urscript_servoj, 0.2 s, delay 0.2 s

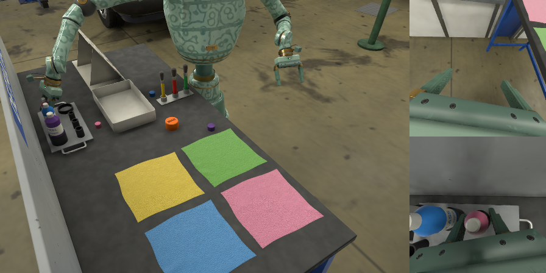R joints 14 84 -56 58 91 -27 53, 288 -795 78, 27 -43 -86, -86 -51 -1, 50. L joints -18 42 -5 128 36 -72 52, 381 328 108, 64 0 -77, 0 -100 0, 110. Torso joints 430. Base. Camera 1547 -421 885, -73 20 -65, 26 96 0
servoj([0.2468, 1.4666, -0.9777, 1.0151, 1.5835, -0.4668, 0.9231]) # right
rq_move(140) # right
servoj([-0.3086, 0.7345, -0.0921, 2.2371, 0.6267, -1.2508, 0.9132]) # left
rq_move(0) # left
set_torso([0.430])
set_base([0.000, 0.000, 0.0000])

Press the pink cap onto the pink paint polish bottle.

servoj([0.1878, 1.6120, -1.0228, 1.2200, 1.4588, -0.4130, 1.1516]) # right
servoj([-0.3094, 0.7352, -0.0914, 2.2365, 0.6270, -1.2490, 0.9126]) # left
